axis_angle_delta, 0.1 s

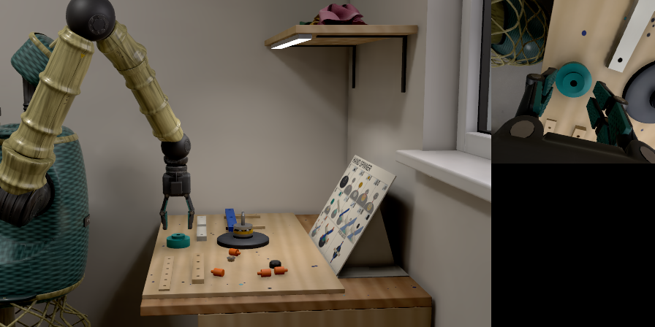R 472 -6 83, 0 0 -100, 100 9 0, 61. Camera 696 -1840 519, -1 99 -14, 100 1 -1

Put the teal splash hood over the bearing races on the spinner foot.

position: 0.1 0.1 -1.7; rotation: -0.89 0.45 0.00 0.1
